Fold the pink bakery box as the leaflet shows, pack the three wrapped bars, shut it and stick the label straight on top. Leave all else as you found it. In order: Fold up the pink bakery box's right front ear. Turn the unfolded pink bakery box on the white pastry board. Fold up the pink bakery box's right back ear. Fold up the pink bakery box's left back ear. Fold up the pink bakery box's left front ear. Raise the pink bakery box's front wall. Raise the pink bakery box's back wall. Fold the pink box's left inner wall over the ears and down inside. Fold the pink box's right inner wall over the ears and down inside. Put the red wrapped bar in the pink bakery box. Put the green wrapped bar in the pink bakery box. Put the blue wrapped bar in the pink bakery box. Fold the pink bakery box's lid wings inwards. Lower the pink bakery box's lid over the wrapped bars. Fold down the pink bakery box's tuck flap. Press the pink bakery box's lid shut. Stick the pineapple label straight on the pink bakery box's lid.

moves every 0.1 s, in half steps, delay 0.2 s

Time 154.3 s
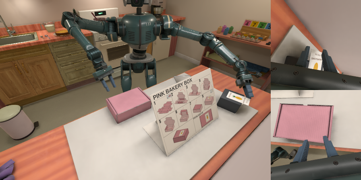C538 R461622402538587468435500424040e397539471 L670634393500553415457423452034e634579500

hold
L493504498501500502466
hold
L493504498500502500500
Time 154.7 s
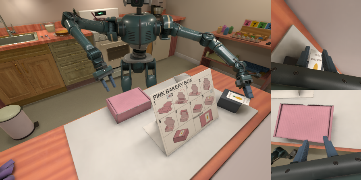C538 R461622402538587468435500424040e397539471 L670634392502552415458423452034e634579499

hold
hold
hold
hold
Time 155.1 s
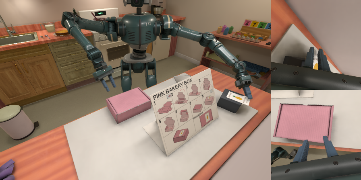C538 R461622402538587468435500424040e397540471 L670635392501553415457423452012e633579499

hold
L501486502
R501502502 L503444500
Re496508501 L492406506
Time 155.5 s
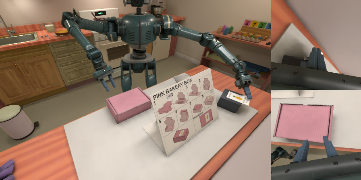C538 R461622402538587468435500424040e397539471 L669634392501552415458423452000e633579499

L461398522500502500500
L430420536
L413450544500502500500
L403476547501504502500
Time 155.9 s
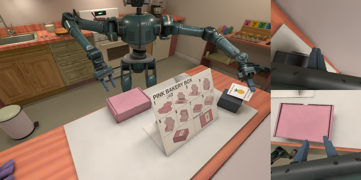C538 R461622403538587468435500424040e397541471 L665618394501553415457423452000e638568507

L395484550
L392486553501504502500
L387484554501506502500
L378482558501506502500
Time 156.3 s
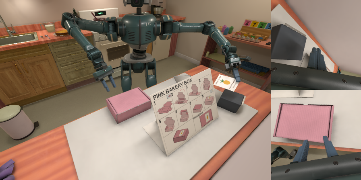C538 R461622403538587468435500424040e397541471 L644611404499553416457423452000e641564523

L370482557501504502500
L363488545502506503500
L360496522502508503500
L359508490502508503500
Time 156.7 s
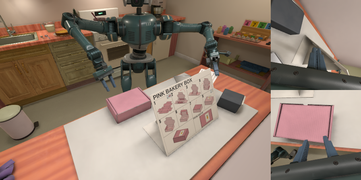C538 R461622403538587468435500424040e397541471 L618607417495554416456423453000e641567534

L359514464501508504500
L359516454502508506500
L359514454504510505500e462478358
L359514454502510503500e446488360
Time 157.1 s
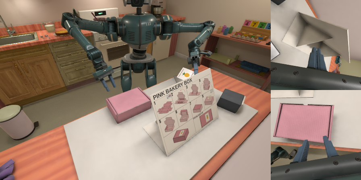C538 R461622403538587468435500424040e397540471 L587607416489555417455423455000e640563518

L360516456502508503500e431498367
L359516457502508503500e423520380
L359514457501510504500e412526391
L359516457501510504500e402520401
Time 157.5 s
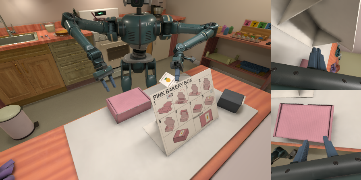C538 R461622403538587468435500424040e397541471 L556611406483556419454423456000e628561487

L362514458502508503500e394514415
L364514458502508503500e388514427
L374512461502508503500e393514443
L397510468501508502500e412512461
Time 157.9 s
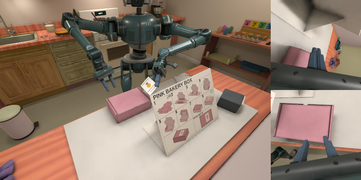C538 R461622403538587468435500424040e397540471 L525614396476557421453422458000e606565465

L425506477500506503500e433508476
L463504488
hold
hold
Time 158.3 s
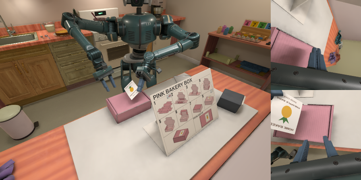C538 R461622403538587468435500424040e397540471 L502617389471557423453422459000e586568455

L502500499
hold
hold
L503500498
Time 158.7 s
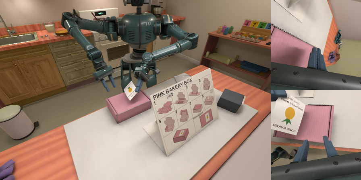C538 R461622403538587468435500424040e397540471 L501617389471557423453421460000e585568455

hold
hold
R514502499499488498500e495526496 L501520502499498498500
R530506500498472497500e493546490 L505540504498498494500
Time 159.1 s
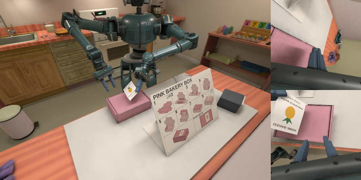C538 R461622403538587468435500424040e397540471 L501617388471557423453421460000e586568455

R538510501499460496500 L508552507499498483500
R546510500498454494500 L512550509500498470500
R551512504498448494500 L512544509500500464500
R554512504498446494500 L508536507503502468500e466488491
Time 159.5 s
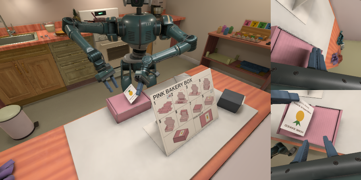C538 R467623402545586475451501413040e397548469 L502624389475558422449424460000e584572455

R555516503495446494500 L505520504503500480500
R553522500496452495500 L501504502
R545534496498470497500 L500500500502500499500
R535542493499488498500 L500500500
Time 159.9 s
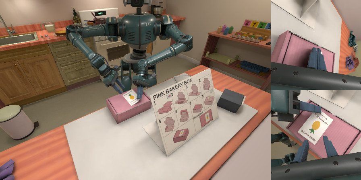C538 R478626403555583494488501401040e403557461 L504631391488563423433438459000e577570453

R524540495
R515528496
R508514497
hold
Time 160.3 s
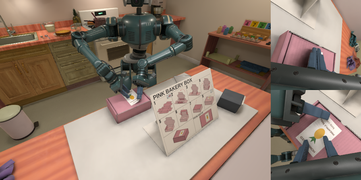C538 R486633402557582502503501400040e411564456 L504631391489563423433438459000e577570453

hold
R502508499 L498500501500500500520
R502510499
L498498501
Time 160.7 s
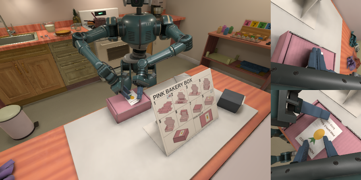C538 R487635402557582502503500400040e411565455 L504631391489563423433439459000e577570453

hold
hold
L500500500
L501498502
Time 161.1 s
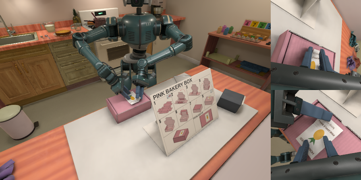C538 R487636402557582502503500400041e412565455 L504631391489563423433438459020e577570453

L501498502
L501496504
L499494506
L502492506
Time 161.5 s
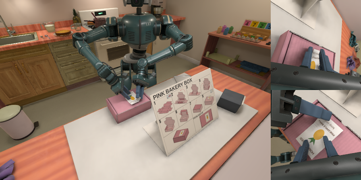C538 R487636402557582502503501400040e412565455 L504631391489563423433438459020e577570453

L502490506
L502488509
L501484514
L505474524
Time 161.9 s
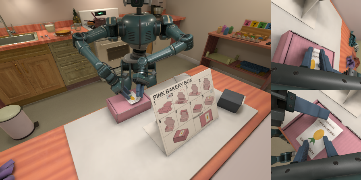C538 R487636402557582502503501400040e412565455 L504629393489563423433438459020e578569453

L512464536
Re499502498 L530460552e543468510
L550460565e559468518
L560460572e569466525
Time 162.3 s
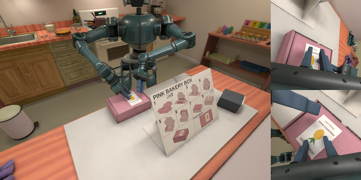C538 R487636402557582502503501400041e412565455 L506623399489563423433438459020e582566454

L562460574e569470530
Re500498497 L553468565e558476529
L542474551e544480524
L524484527
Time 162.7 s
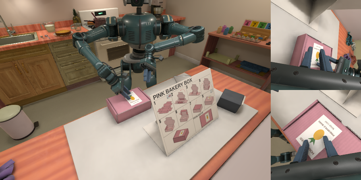C538 R487636402557582502503500400040e412565455 L518614414489563423433438459020e596559459

hold
R500508500500500500500
hold
R500504500
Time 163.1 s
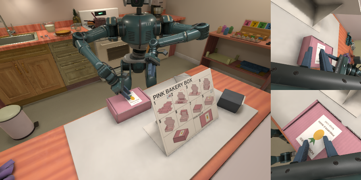C538 R487636402557582502503500400041e412564455 L523610421489563423433438459020e602556463

R500490500
R498478501500504503500
R498480504503526510500
R500494507510548520500
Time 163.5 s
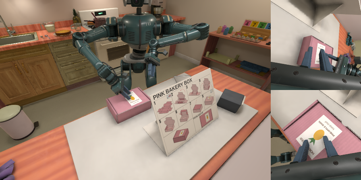C538 R488635402557582502503501400040e412564455 L523610421489563423433439459020e602556462

R500500510513558523500
R499502511511558524500
R497502512512558526500e535452493
R498502514514560525500e531478491
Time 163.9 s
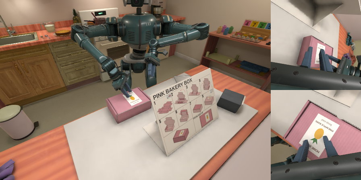C538 R487633403545589491473505404040e413553455 L523610421489563423433438459020e602556462

R498504514513560523500e530490490
R497504512511556521500e533496487
R499516508508536514500e527502489
R500526503e514512492
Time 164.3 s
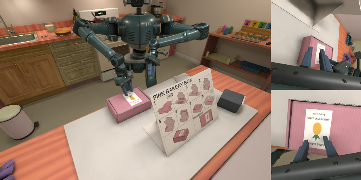C538 R487633406522596484433503426040e421546454 L523610421489563423433438459020e602556462

R500524500
R500510500
R500496500500500500500
R502480496501500502500
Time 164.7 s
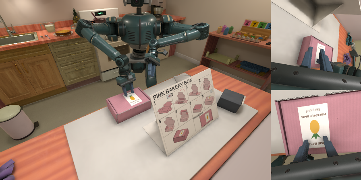C538 R487636407513598484422501437040e424547452 L523610421489563423433438459020e601556462

R518478471506504505500
R532492450510508507500
R525516463508506504500
R509526488
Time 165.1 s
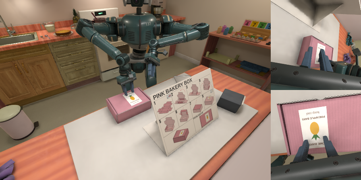C538 R488633404511598486421500439040e427546451 L523610421489563423433439459020e602556462

R499522498500500500500
R500510500
R500492500
R502478496
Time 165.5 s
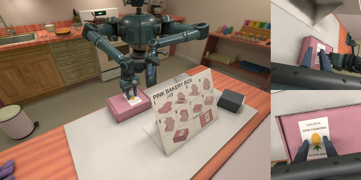C538 R491636399509599489419501441040e434551448 L523610421489563423433438459020e601556462

R518478468505504504500
R534494446512508509500
R530514460509506505500
R511526484
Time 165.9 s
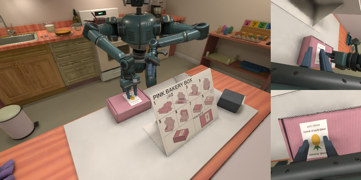C538 R492633396507599491419500442040e437551448 L523610421489563423433439459020e602556462

R498522497
hold
R498480501
R493448500
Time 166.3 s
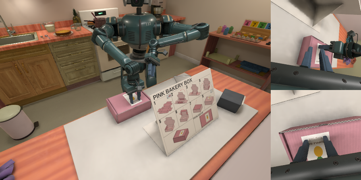C538 R496637391504600495417501444040e446557446 L523610421489563423433439459020e602556462

R462436496499498498500
R425446497495498496500
R401458495494496495500e409464522
R395466495494494495500e411470528
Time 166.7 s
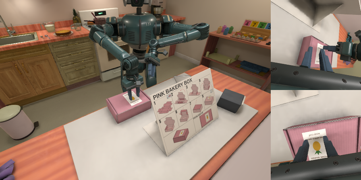C538 R495630391504600494417501444040e442552447 L523610421489563423433438459020e602556462

R398470495495496496500
R401472495495496496500
R416476496495496496500
R435482497496498498500
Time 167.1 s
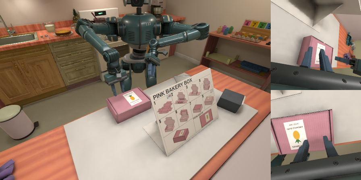C538 R471620390509599490419501441040e422545453 L523610421489563423433438459020e602556462

R463490498497498500500
R489496499
hold
hold
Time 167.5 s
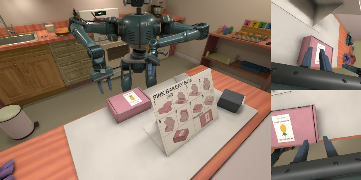C538 R456616390511598487421500439040e411545459 L523610421489563423433438459020e602556462

hold
hold
R500502500
hold
hold
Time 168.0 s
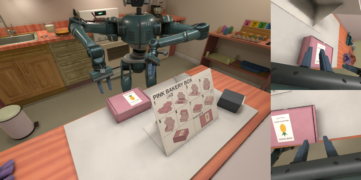C538 R456616390511599487421500439040e411545459 L523610421489563423433438459020e602556462

hold
hold
hold
hold
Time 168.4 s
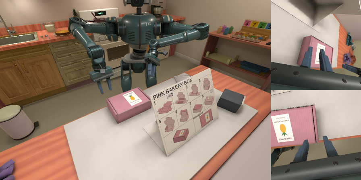C538 R456616390511599487421500439040e411545459 L523610421489563423433438459020e602556462

hold
hold
hold
hold
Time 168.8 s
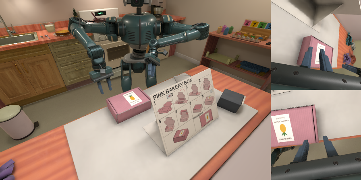C538 R456616390511599487421500439040e411545459 L523610421489563423433438459020e602556462

done
